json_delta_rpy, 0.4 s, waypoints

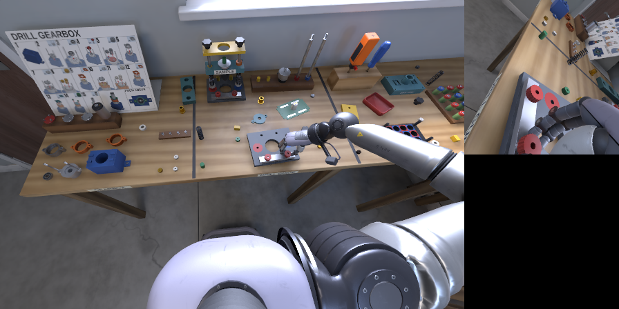R 390 -236 43, -2 -1 -100, 38 93 -2, 15, tips 14 26 104, 20 55 105, 5 53 105, -8 36 47. Base. Head -6 63. Camera 113 -8 613, 45 -4 -89, -10 -99 0

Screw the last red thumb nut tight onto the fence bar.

{"arm": {"position": {"x": -0.4, "y": 1.3, "z": 0.3}, "rotation": {"roll": 1.1, "pitch": -0.5, "yaw": -11.5}, "grip": 0.01, "thumb": {"thumb_x": 2.6, "thumb_y": 10.9, "thumb_z": -3.0}, "index": {"index_x": -1.1, "index_y": -9.2, "index_z": -2.1}, "middle": {"middle_x": 0.0, "middle_y": -5.2, "middle_z": -1.8}, "ring": {"ring_x": 0.0, "ring_y": 0.0, "ring_z": -0.1}}, "base": {"forward": -0.1, "left": 0.1, "turn_left": 0.0}, "head": {"pan": 0.1, "tilt": -0.2}}
